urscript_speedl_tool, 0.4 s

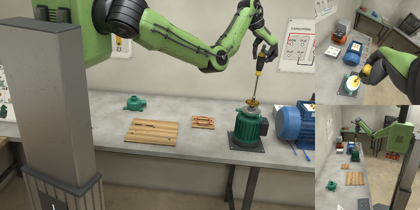R 444 348 1124, -6 98 16, 94 11 -34, 33, tips 14 22 124, 23 70 125, 6 70 125, -10 42 58. Base. Camera 767, 1 46 89, 100 -2 0

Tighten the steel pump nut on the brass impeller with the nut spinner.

speedl(in_tool([0.005, -0.004, 0.001, -0.16, -1.06, -1.73]), a=5)
rq_move(166)
set_thumb([0.000, 0.000, 0.000])
set_index([0.000, 0.000, 0.000])
set_middle([0.000, 0.004, 0.002])
set_ring([0.000, -0.003, 0.012])
set_base([0.000, 0.000, 0.000])
